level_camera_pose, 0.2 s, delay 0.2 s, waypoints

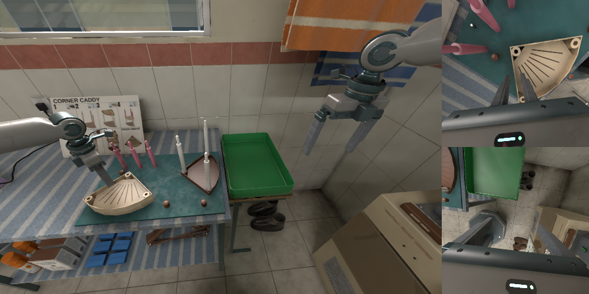R 330 317 368, 0 100 0, 100 0 9, 128. L -454 514 400, 0 100 0, 77 0 -64, 29. Base. Camera 584, 0 64 76, 100 0 0
R583579342500600500600500509128 L386628350500600500577500436029 B500500500

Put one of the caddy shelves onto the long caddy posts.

L386633350500600500577500436029
